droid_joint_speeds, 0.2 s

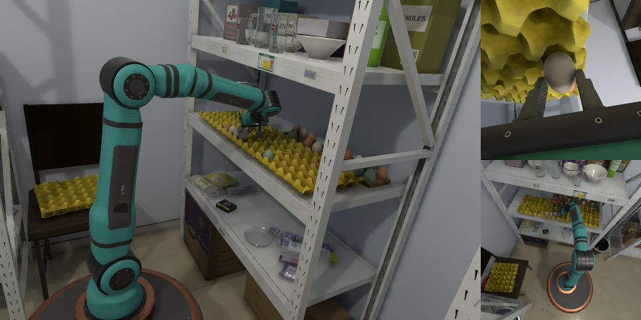R joints 64 2 103 47 72 -93, 482 -501 977, 68 19 -71, -27 96 0, 40. Base. Camera -827 -140 1410, 89 -24 -39, -22 -97 10

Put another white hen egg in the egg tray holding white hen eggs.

[0.00, 0.02, 0.12, 0.03, -0.10, -0.10, 0.65, 0.000, 0.000, 0.00]
